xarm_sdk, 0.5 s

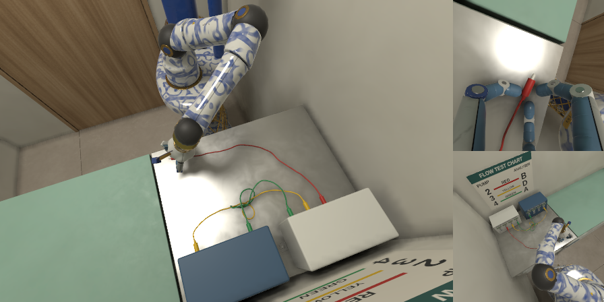R 437 9 4, -14 -35 -93, -98 -6 17, 25, tips 0 -21 132, 18 11 133, -17 11 132. Base. Camera 761 218 731, -43 -4 -90, 0 100 -4
arm.set_servo_cartesian([437.1, 8.8, 4.0, 169.8, -19.8, -83.0])
arm.set_gripper_position(152)
arm.move_thumb(0.0, -20.9, 132.2)
arm.move_index(18.4, 10.6, 132.8)
arm.move_middle(-16.7, 11.0, 131.8)
base.move(0.0, 0.0, 0.0)

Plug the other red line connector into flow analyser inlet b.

arm.set_servo_cartesian([437.2, 7.9, 0.9, 169.4, -20.1, -83.0])
arm.set_gripper_position(79)
arm.move_thumb(0.0, -18.3, 132.8)
arm.move_index(14.4, 8.4, 132.0)
arm.move_middle(-9.5, 5.5, 132.7)
base.move(0.1, 0.0, 0.0)
